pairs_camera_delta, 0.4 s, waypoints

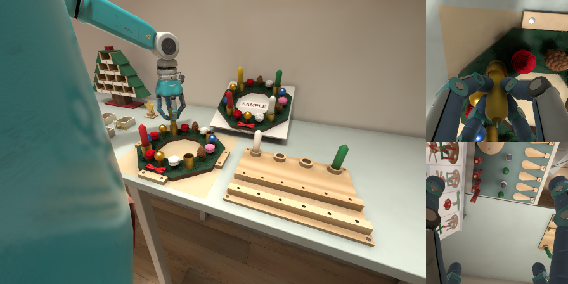R 512 -49 -98, 0 86 51, -55 -43 72, 126, tips 0 -73 123, 72 0 123, 0 72 123, -72 0 123. L -138 -87 618, 0 85 52, 89 -23 38, 14, tips 0 14 123, 14 0 123, 0 -14 123, -14 0 123. Base. Head 57 31. Camera 315, 0 -86 -51

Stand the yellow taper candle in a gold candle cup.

R: position x=+0 y=+0 z=+0 thumb thumb_x=+0 thumb_y=+0 thumb_z=+0 index index_x=+0 index_y=+0 index_z=+0 middle middle_x=+0 middle_y=+0 middle_z=+0 | L: position x=+0 y=-7 z=-4 grip=+7 thumb thumb_x=+0 thumb_y=+4 thumb_z=+0 index index_x=+4 index_y=+0 index_z=+0 middle middle_x=+0 middle_y=-4 middle_z=+0 ring ring_x=-4 ring_y=+0 ring_z=+0 | base forward=+0 left=+0 turn_left=+0.0 | head pan=-0.1 tilt=+0.0
